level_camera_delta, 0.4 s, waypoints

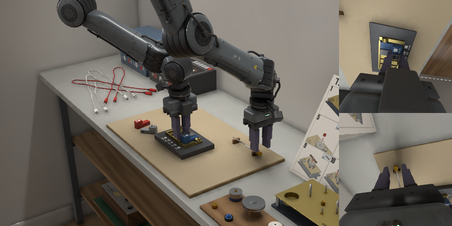R 232 751 1355, 0 100 0, -86 0 -51, 35. L 0 741 1438, 0 100 0, -86 0 -51, 23. Base. Camera 807, -2 42 91, 100 5 0

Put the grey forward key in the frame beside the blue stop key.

L500500500500500500515 B500500500
